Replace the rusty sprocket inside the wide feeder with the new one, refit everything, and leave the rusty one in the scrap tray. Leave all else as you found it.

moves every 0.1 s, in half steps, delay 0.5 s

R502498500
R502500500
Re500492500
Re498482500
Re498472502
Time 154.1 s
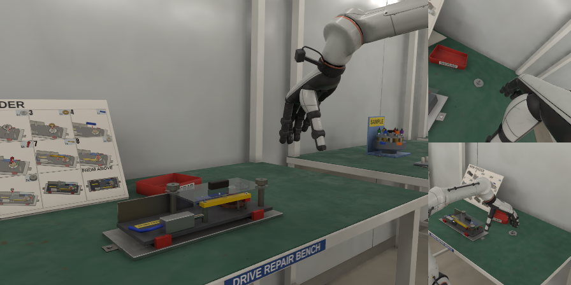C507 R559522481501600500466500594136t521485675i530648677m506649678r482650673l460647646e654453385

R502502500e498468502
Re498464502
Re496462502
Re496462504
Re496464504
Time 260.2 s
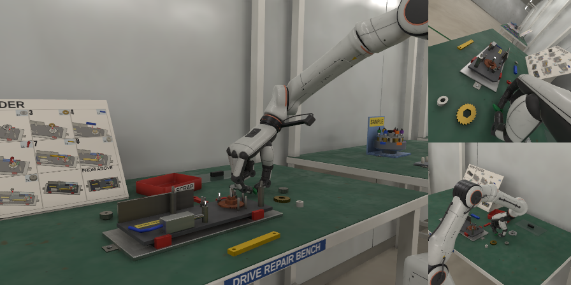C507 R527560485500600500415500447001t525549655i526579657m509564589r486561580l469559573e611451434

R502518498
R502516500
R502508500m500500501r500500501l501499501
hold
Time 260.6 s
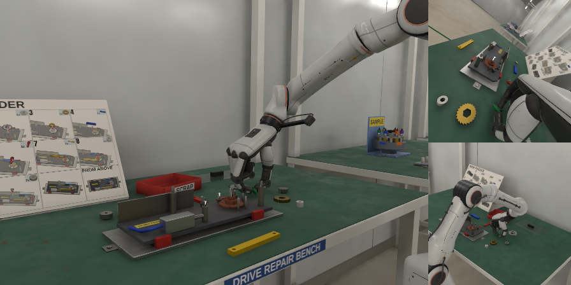C507 R527560485500600500415500447001t524549655i526580657m509562594r486559583l469558575e611451435

Rt501504499m500501500r500500499l501500500
Rt501505498i501496499m500501498r500501498l500501498
Rt501506498m500501497r499501497
Rt500503499i500498500m500500499r500500499l500500499
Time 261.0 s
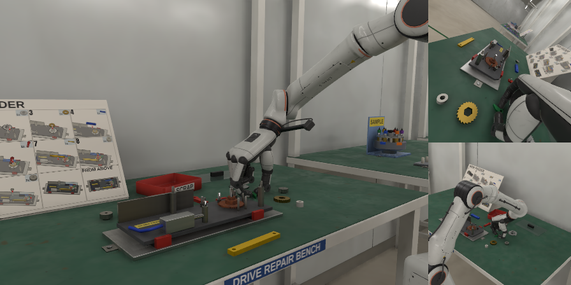C507 R527563485500600499415500447001t524549655i526579656m509562594r486559584l469558576e610452436

R504504498t500499500i499500500m500499502r500499502l500499502
Ri500501500
Rt500498500i500502500
Rt500497500i500503500l501500500
Rt500496501i499504501
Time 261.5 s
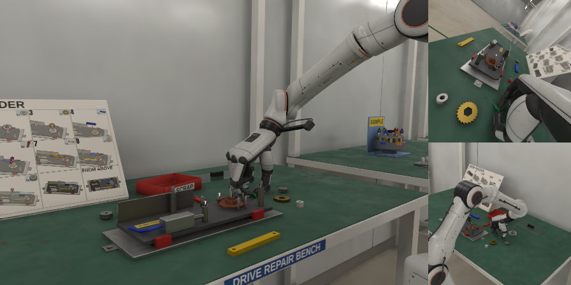C507 R526563485500600500415500447001t525549654i526579656m509563592r486560582l469558574e610452436

Rt500490502i498512501m500500503r500500503l501500502
Rt499486504i497517502m500501505r500501504l500500504
Rt499486503i497517501m500501506r500501505l500500504
Rt499489502i498512501m500500507r500500503
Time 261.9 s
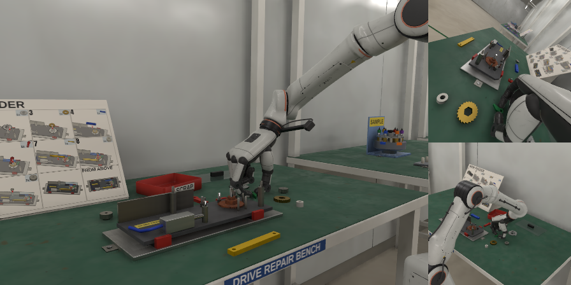C507 R527563485500600500415500447002t524548654i526580655m509562594r486559584l469557577e610452436

Rt500492500i499507501m500499506r499500503l500500502
Rt501500500i499503501r500498504l501498504
Rt501506499i500498500m500500501r500498503l501498503
Rt501510499i501495500m500500496r500499498l501500498
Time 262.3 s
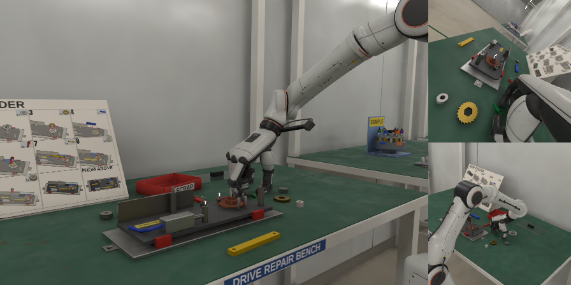C507 R527563485500600500415500447017t524540654i524593656m509563598r486559588l469557579e610452436

Rt501509498i501494499r500500496l501501496
Rt500505499m500500495r500500496
R504496500m500500495r500500496l501501497
R504484500r500501496l501501497
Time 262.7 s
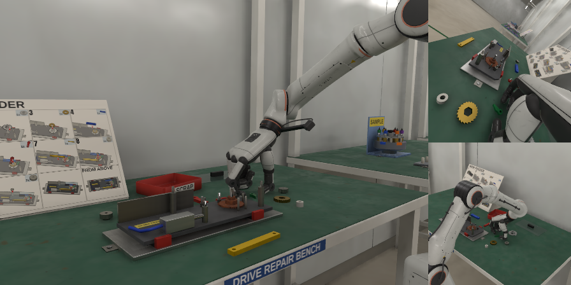C507 R527563485500600500415500447024t524535654i524600655m509562605r486558593l470555584e610452435

R504472498t500501500i500498500m500500496r500501496l501501497
R502460498t500502500i500497500m500500496r500501496l500501497
R502456500t500495502i500501502m500500509r500499503l500499503
R502454498m500500509
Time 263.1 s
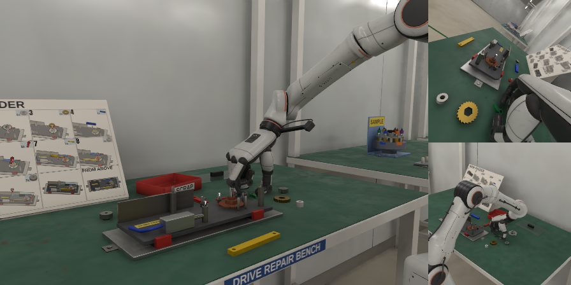C507 R527563485500600500415500447013t525544653i525594654m509562599r486558588l470557580e610452436

R500448492500502500500m499500509
R495434482500504500500r500500503l500500502
R487434462500506500500r500500503l500500502
R476450435500508500500m500500501l500500502
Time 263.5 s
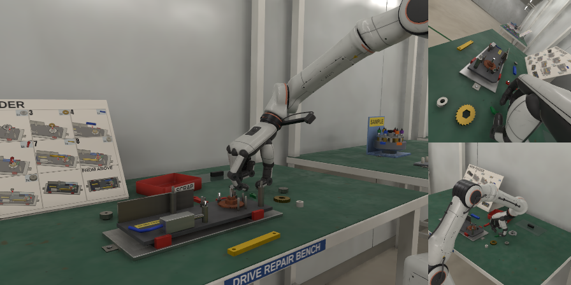C507 R527557485500600500415500447011t525545653i525592654m509562595r486559584l470558576e611451434

R471470417500512500500r500500503l500500502
R467486409500514500500r500500503l500500502
R467496409498514500500
R467498409498514502500l501499501
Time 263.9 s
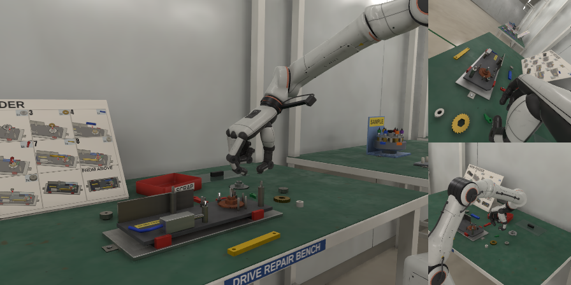C507 R525543481500600500414500450018t524539655i525594656m508562605r486557590l469556581e615446427

R469500413500514502500l501499501
R471506423500512502500
R478514443500508502500
R491520472500504502500
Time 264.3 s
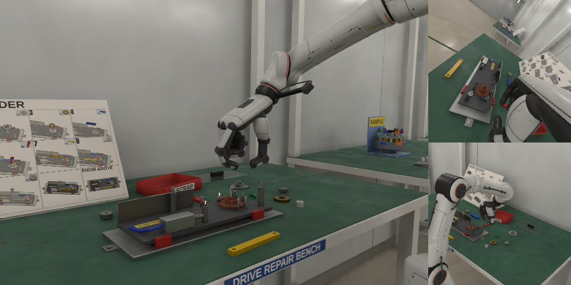C507 R518540464501600500410501457018t524539655i525594656m509562605r486557593l469556583e618442418

R500518492
hold
hold
hold
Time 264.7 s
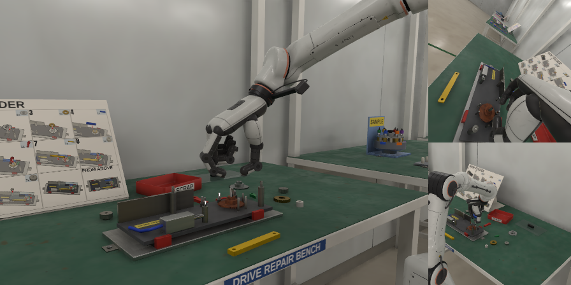C507 R510541445501600500406501467018t525539655i525594656m509562606r486557594l470555584e620439409

R502510500
R502524500
R500536500
R500540500
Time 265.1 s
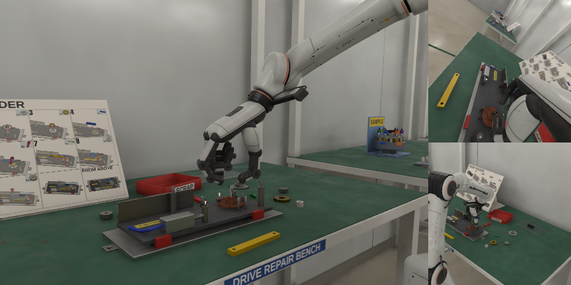C507 R510544444500600500405500468018t525539655i525594656m509562606r486557594l470555584e620439409

R502532500
R504518500
R502506500
hold
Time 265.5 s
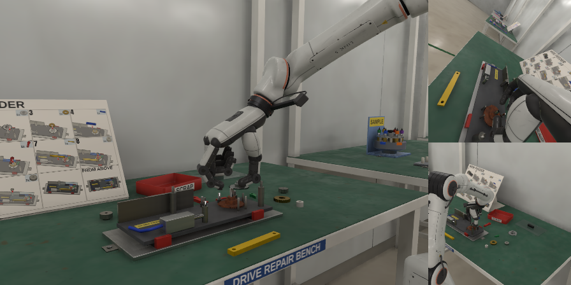C507 R510549444500600500405500468018t525539655i525594656m509562606r486557594l470555584e618440410

hold
hold
Rt500505500i500495500
hold
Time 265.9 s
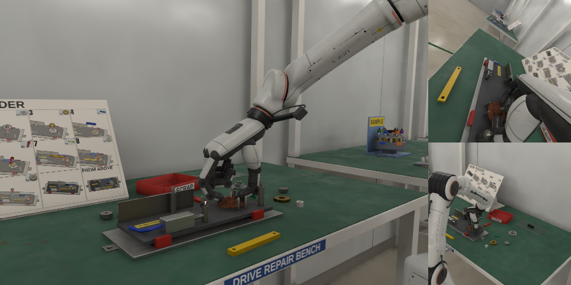C507 R510554444500600500405500467018t525539655i525594656m509562606r486557594l470555584e617440411

hold
Rt500502500i501495500
Rt500497500
Ri500495500
Ri500495500
Rt500502500i500499500
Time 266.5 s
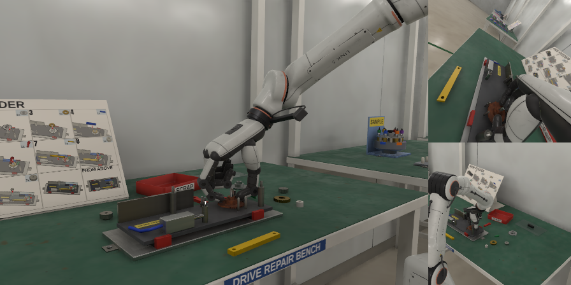C507 R510554444500600500405500468012t525543655i525591656m509562605r486557594l470555584e616440411

Rt500506498i500497498m500500498r500500498l500500499
Rm500500497r499500497l500501498
Rt500505499i500496499m500500496r499500496l500501497
hold
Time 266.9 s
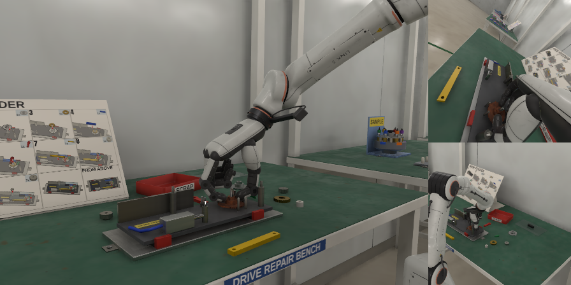C507 R510554444500600500405500468012t524541655i525586657m509561605r486557594l470555584e616440411

R502496500m500500498l501500498
R502492500r500501499
R502486500m500500499r500501499
R502476500t501506498i501495498m500500499r500501499
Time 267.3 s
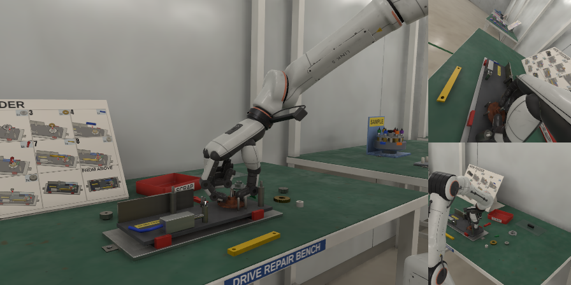C507 R510554444500600500405500468009t524543654i525585656m509562604r486557592l470556583e616440411

R502470498t500507497i501494497m500500498r500501498l500500499
R502468498i501493497m500500496r500501496l500501497
R502468500t500508497m500500496
R502466500t501509497i502492496m500500496r500501496l501501497
